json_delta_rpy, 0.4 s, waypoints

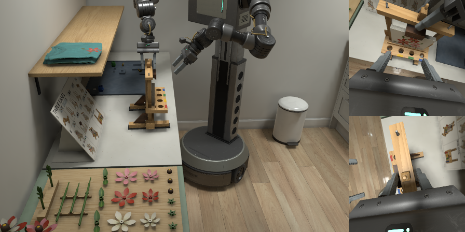R 679 18 1080, 30 30 -91, 72 -69 1, 49. L 595 128 1079, 46 -48 -74, -68 -73 4, 82. Base. Camera 1799 1170 1734, -65 -57 -51, -66 75 1

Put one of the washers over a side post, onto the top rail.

{"right": {"position": {"x": -0.8, "y": -0.2, "z": 9.1}, "rotation": {"roll": 0.2, "pitch": -0.3, "yaw": 0.0}}, "left": {"position": {"x": -0.2, "y": -0.2, "z": 0.1}}}
